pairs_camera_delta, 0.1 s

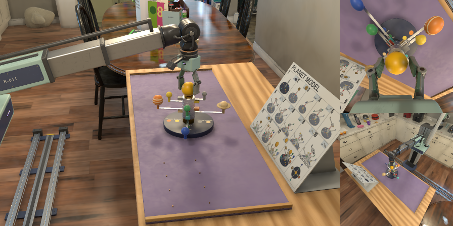R 72 -93 1562, 2 89 46, -73 -31 61, 62. Camera 819, -2 -88 -47

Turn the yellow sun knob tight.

position x=+0 y=+0 z=+0 rotation rx=-0.2 ry=-31.8 rz=-16.5
